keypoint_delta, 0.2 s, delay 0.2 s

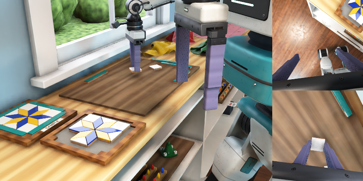R -13 430 1287, 0 100 0, -29 0 96, 43. L 109 233 559, 0 100 0, -22 0 97, 128. Base. Camera 485, -1 39 92, 100 2 0

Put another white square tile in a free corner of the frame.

R465500412507500507496500490 L500500500 B500500500
